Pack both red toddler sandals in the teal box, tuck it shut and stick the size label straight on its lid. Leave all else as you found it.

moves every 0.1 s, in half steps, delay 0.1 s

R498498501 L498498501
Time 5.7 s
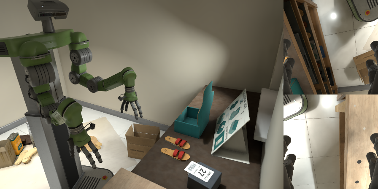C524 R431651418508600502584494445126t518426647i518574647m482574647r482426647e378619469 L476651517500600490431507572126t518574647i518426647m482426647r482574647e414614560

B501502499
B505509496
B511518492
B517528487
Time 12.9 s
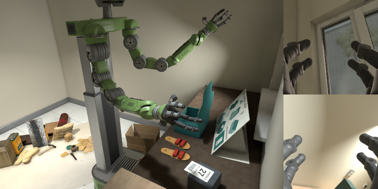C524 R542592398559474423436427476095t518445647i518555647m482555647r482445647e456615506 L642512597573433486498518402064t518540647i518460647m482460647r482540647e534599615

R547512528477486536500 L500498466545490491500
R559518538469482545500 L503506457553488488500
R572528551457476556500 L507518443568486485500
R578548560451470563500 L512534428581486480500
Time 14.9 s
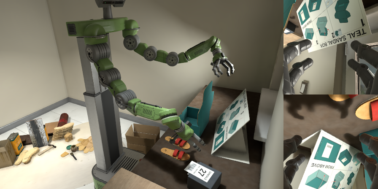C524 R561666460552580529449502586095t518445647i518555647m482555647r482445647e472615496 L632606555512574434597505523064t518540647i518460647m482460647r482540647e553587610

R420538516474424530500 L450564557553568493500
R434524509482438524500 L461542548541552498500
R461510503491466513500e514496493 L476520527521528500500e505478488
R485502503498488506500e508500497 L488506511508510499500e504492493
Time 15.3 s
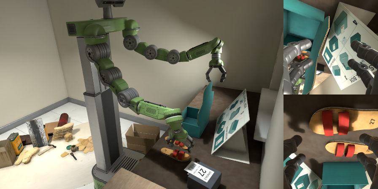C524 R546674463520592532414501551095t518445647i518555647m482555647r482445647e475612495 L623619566493592462598500481064t518540647i518460647m482460647r482540647e555582607

Le504498495
hold
hold
hold
R497498500
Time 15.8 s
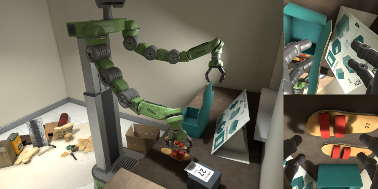C524 R545674463518593533413500549095t518445647i518555647m482555647r482445647e476613494 L623619567492593463598500479064t518540647i518460647m482460647r482540647e555582606

L493496502
R496496502 L490496502
hold
hold
hold
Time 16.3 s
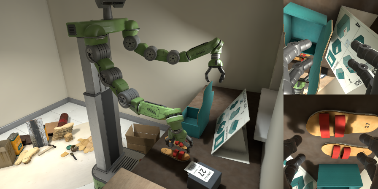C524 R545674463518593532413500549095t518445647i518555647m482555647r482445647e476613494 L622619567492593463598500479064t518540647i518460647m482460647r482540647e554583606

R496526505500502500500t500507500i500495500m500495500r500505500
R496550507501504498500t500512500i500489500m500489500r500511500
R498558511t500512500i500488500m500488500r500512500
R504544511498502499500i500488500m500488500r500512500
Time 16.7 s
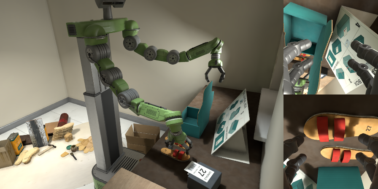C524 R545679463519593533414500550085t518451647i518551647m482551647r482449647e476614495 L622619567492593463598500479064t518540647i518460647m482460647r482540647e554583606

R502526510i500488500m500488500r500512500
R500508506t500502500i500488500m500488500r500512500
Rt500504500i500488500m500488500r500512500
Rt500508500i500488500m500488500r500512500
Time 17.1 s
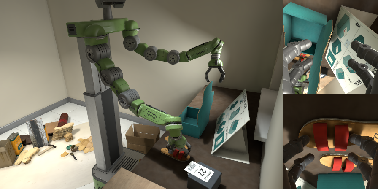C524 R546685465519593532414500551063t518458647i518537647m482537647r482463647e476614495 L622619567492593463598500479064t518540647i518460647m482460647r482540647e554583606

Rt500512500i500489500m500489500r500511500
R497492500t500512500i500500499m500495500r500505500
R497464500t500503500i500499500
R499432507500504500500t500502499i500492498m500496499r500504499
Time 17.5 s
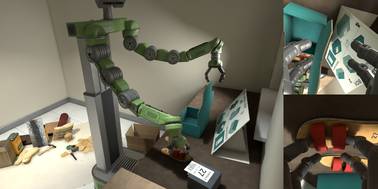C524 R546685465519593532414500551045t518467647i518528647m482525647r482475647e476614495 L622619567492593463598500479064t518540647i518460647m482460647r482540647e554583606

R508408531499520502500t500503498i500483496m500491497r500509497
R514404563497538503500t500508497i500482495m500488496r500512496
R526412599495560506500t500509498i500487497
R537428622496578507500t500512497i500489497m500493498r500507498
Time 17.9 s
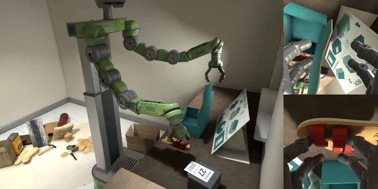C524 R547669470523593528422501562039t518467647i518523645m482517644r482483644e473618501 L622619567492593463598500479064t518540647i518460647m482460647r482540647e554583606

R549442633498588506500t500512498i500489498
R561454632497590503500m500497500r500503500
R577472625500590497500t500510498i500488497 L497498500
R588488616501590493500
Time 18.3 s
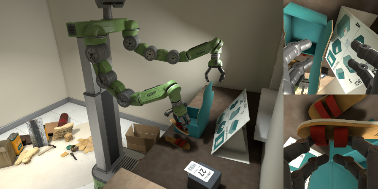C524 R557657495530595508469502595037t518470646i518523646m482511642r482489642e471623518 L622619567492593463598500479064t518540647i518460647m482460647r482540647e554583606

R597500608502588489500
R598506601502584486500
R586508585500570487500
R566506565501554490500
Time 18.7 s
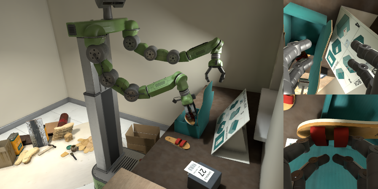C524 R577656517535593487530502595037t519470646i518523646m482510643r482490643e480619531 L622619567492593463598500479064t518540647i518460647m482460647r482540647e554582606

R535502536501530493500
hold
hold
hold
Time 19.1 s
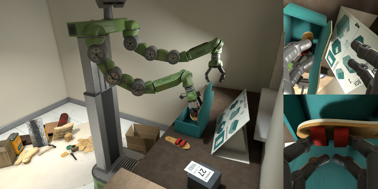C524 R586657526535591478553500585037t519470646i518523646m482510643r482490643e488614537 L623619567492593463598500479064t518540647i518460647m482460647r482540647e554583606

hold
hold
R498500499
R497500497
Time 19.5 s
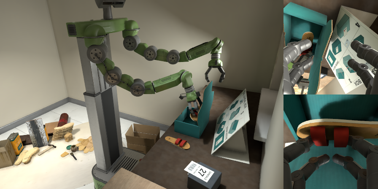C524 R586657525535591478553500585037t519470646i518523646m482510643r482490643e487614537 L622619567492593463598500479064t518540647i518460647m482460647r482540647e554583606

hold
R497498497
hold
hold
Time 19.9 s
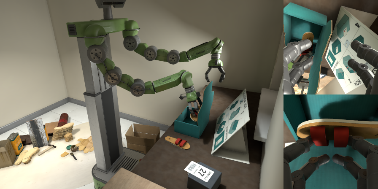C524 R586658525535591478553500585037t519470646i518523646m482510643r482490643e487614537 L622619567492593463598500479064t518540647i518460647m482460647r482540647e554583606

R504520495
R509546492
R507572492
R501582496
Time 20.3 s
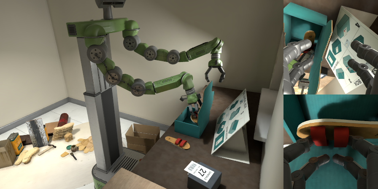C524 R587662524535591478553500585037t519470646i518523646m482510643r482490643e488614536 L622619567492593463598500479064t518540647i518460647m482460647r482540647e554583606

R497582497
R496576499
R494558500
R494540500
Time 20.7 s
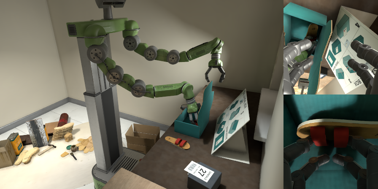C524 R588679523535591478553500585037t519470646i518523646m482510643r482490643e489615536 L622619567492593463598500479064t518540647i518460647m482460647r482540647e554583606

R497520500
hold
hold
hold
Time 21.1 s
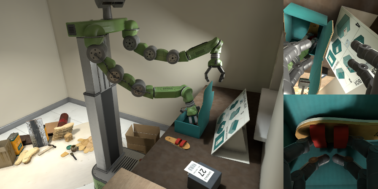C524 R588683524536591478553500585037t519470646i518522645m482510643r482490643e489615536 L622619568493593463598500479064t518540647i518460647m482460647r482540647e554582606

Rt500507499i500491499
Rt500502500i500497500
Rt500499500i500501500m500501500r500499500
Rt500498500m500502500r500498500
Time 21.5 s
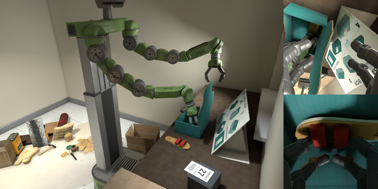C524 R588683524535591478553500585037t519470646i518522645m482510643r482490643e489615536 L622619567492593463598500479064t518540647i518460647m482460647r482540647e554582606

Rt500498500i500502500m500503500r500497500
Rt500497500i500503501m500503500r500497500
Rt500493500i500508501m500509501r500491501
Rt500485501i500517502m500522503r500478503
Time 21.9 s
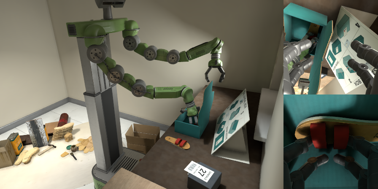C524 R588684524535591478553500585039t519468645i518523644m482512643r482488643e489615536 L622619567492593463598500479064t518540647i518460647m482460647r482540647e554582606

Rt500478501i500527502m500528503r500472503
Rt500473500i500534501m500529503r500471503
Rt500476498i500538497m500525501r500475501
Rt500491500i500519498m500517500r500483500
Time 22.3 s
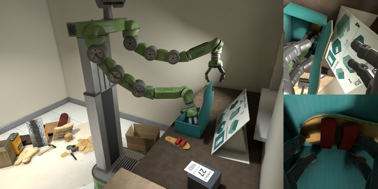C524 R588685523535591478553500585083t519447647i518546647m482538646r482462646e489615536 L622619567492593463598500479064t518540647i518460647m482460647r482540647e554583606

Rt500503500i500501500
Rt500508501i500492502
Rt500508501i500492502
Ri500495501
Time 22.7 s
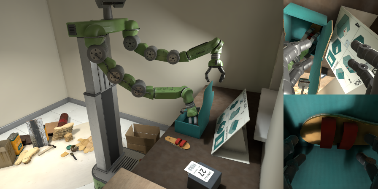C524 R588684524535591478553500585104t519440646i518560646m482555647r482445647e489615536 L622619567492593463598500479064t518540647i518460647m482460647r482540647e554583606

R496494499t500502500
R493470502
R489440504
R486410504500498500500
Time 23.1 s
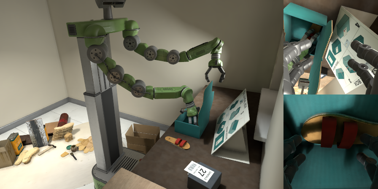C524 R587683524535591479553500585095t519445647i518556647m482555646r482445646e488616536 L623619567492593463598500479064t518540647i518460647m482460647r482540647e554583606

R479398500500492503500
R453408481499472507500e473516482
R426428460498448511500e454528468
R402458439500424516500e442532457
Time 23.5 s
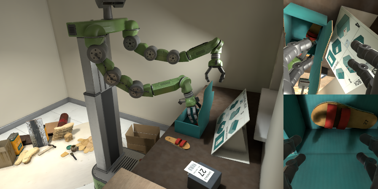C524 R583664523536592481546501589095t519444646i518556647m482555646r482445646e484618535 L622619567492593463598500479064t518540647i518460647m482460647r482540647e554583606

R395480425500410516500e444524452
R400512411500400516500e454520447
R415532403499398510500e470512443
R434554398502400507500e489504440
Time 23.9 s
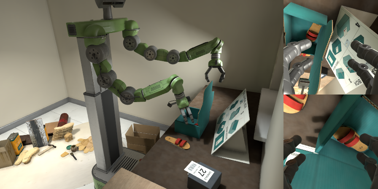C524 R563660510532595501488503599095t519444646i518556647m482555646r482445646e472624526 L622619567492593463598500479064t518540647i518460647m482460647r482540647e554582606

R452566403503406503500
R467560419503424500500
R477546441503444497500
R486524467501468498500
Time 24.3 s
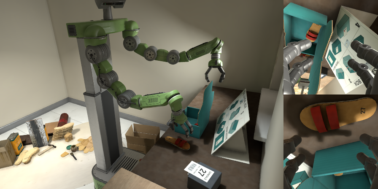C524 R553672491522595521430500572095t519444646i518556647m482555646r482445646e471624514 L622619567492593463598500479064t518540647i518460647m482460647r482540647e554583606

hold
hold
hold
hold
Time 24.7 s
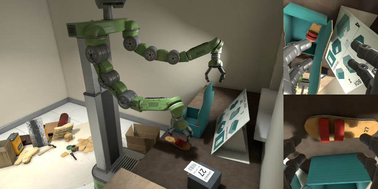C524 R551675487519595525421500561095t519444646i518556647m482555646r482445646e473622511 L622619567492593463598500479064t518540647i518460647m482460647r482540647e554583606

R497500500
R500512503t500505500i500494500m500494500r500506500
R503534508t500511500i500489500m500488500r500512500
R507548514t500511500i500488500m500488500r500512500
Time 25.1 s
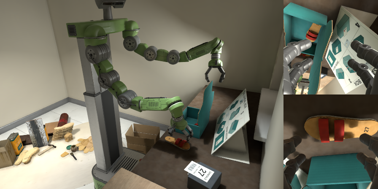C524 R551676487519595525421500561094t519445646i518555647m482554646r482446646e472623511 L622619567492593463598500479064t518540647i518460647m482460647r482540647e554583606

R508550515t500508500i500488500m500488500r500512500
R506534511t500505500i500488500m500488500r500512500
R500516506t500504500i500488500m500488500r500512500
Rt500505500i500488500m500488500r500512500
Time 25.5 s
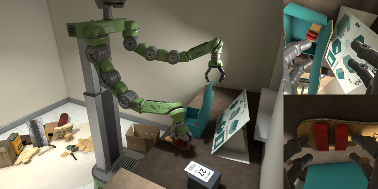C524 R553685490519595525421500561068t519457646i518540647m482540646r482460646e473623512 L622619567492593463598500479064t518540647i518460647m482460647r482540647e554583606

Rt500509500i500488500m500488500r500512500
Rt500512500i500489500m500489500r500511500
Rt500512500i500502500m500495500r500505500
R497482500t500505500i500499500m500499500r500501500
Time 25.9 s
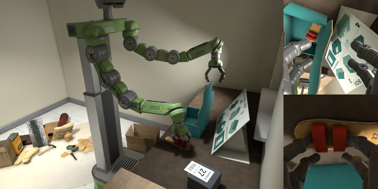C524 R553686490519595525421500561046t519466647i518528647m482526647r482473647e473624512 L622619567492593463598500479064t518540647i518460647m482460647r482540647e554583606

R497454500t500501500i500491498m500496499r500505499
R501424508500510500500t500502499i500482496m500491497r500510497
R506406524499526502500t500505498i500480495m500488496r500513496
R515400550497550503500t500508498i500487496
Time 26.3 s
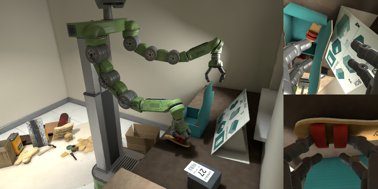C524 R553678490520595524423501563042t519468647i518526646m482521646r482479646e473623513 L622619567492593463598500479064t518540647i518460647m482460647r482540647e554583606

R527404579498578506500t500513497i500488497m500493498r500507498
R534420601498598506500
R541436615497606503500e519494564 Le501494498
R543462619500608497500t500511498m500499500
